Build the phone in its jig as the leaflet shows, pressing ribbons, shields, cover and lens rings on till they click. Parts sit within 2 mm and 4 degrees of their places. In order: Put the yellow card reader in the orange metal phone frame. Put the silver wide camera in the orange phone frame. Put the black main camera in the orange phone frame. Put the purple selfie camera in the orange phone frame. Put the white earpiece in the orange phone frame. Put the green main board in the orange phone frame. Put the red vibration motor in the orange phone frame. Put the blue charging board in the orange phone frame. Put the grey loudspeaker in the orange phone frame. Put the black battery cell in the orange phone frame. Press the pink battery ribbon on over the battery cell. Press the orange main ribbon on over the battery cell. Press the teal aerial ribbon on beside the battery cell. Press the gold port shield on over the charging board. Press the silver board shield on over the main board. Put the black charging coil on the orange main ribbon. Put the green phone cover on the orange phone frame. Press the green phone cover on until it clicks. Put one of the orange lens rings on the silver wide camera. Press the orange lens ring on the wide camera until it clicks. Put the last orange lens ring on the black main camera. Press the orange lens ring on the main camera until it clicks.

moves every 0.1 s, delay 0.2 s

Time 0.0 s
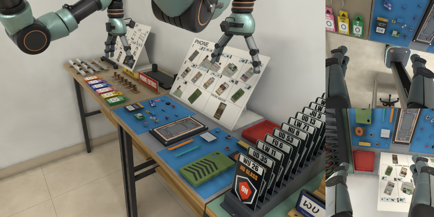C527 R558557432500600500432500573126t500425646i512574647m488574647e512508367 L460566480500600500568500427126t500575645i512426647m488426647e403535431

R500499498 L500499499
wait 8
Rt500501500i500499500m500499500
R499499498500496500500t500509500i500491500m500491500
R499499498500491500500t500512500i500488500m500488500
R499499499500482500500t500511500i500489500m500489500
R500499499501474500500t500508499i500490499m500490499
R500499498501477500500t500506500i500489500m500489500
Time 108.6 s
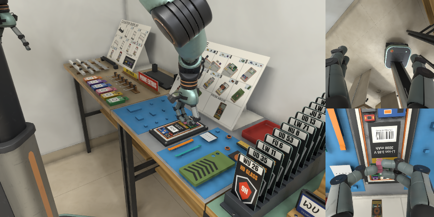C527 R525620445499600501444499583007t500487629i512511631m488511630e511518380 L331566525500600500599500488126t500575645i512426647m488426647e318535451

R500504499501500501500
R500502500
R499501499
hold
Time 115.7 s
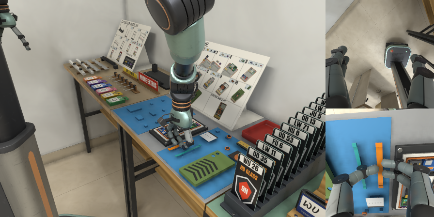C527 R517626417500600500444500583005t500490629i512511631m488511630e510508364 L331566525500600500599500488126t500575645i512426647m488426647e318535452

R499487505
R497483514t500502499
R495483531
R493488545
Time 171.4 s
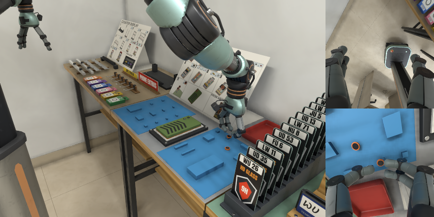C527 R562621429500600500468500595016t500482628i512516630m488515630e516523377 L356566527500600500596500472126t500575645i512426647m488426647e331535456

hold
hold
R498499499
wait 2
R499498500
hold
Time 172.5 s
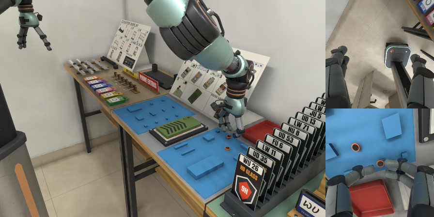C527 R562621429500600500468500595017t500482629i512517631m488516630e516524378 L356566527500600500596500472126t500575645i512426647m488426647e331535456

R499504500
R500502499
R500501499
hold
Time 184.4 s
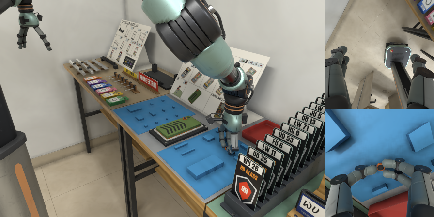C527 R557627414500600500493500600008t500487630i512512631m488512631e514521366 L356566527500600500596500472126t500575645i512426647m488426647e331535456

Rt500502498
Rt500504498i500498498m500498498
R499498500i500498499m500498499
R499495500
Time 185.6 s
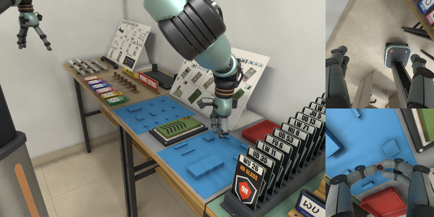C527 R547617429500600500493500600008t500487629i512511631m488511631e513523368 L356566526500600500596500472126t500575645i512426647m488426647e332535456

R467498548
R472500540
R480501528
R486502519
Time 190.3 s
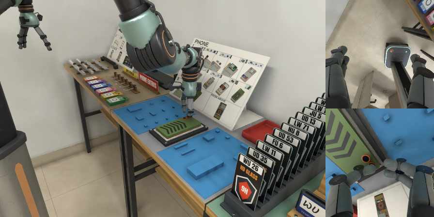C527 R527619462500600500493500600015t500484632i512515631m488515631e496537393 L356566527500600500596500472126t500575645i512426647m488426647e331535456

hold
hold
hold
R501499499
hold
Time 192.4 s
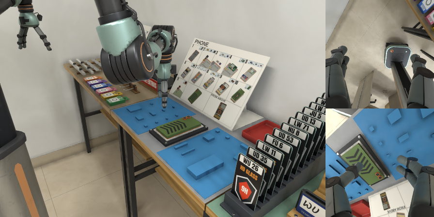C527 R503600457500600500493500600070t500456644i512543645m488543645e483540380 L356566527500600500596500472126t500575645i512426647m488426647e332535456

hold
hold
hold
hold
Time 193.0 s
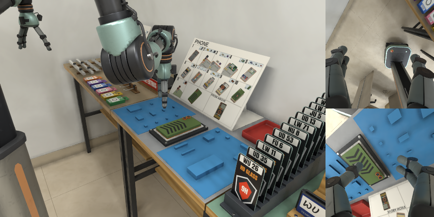C527 R503600457500600500493500600070t500456644i512543645m488543645e484540380 L356566527500600500596500472126t500575645i512426647m488426647e331535456

done
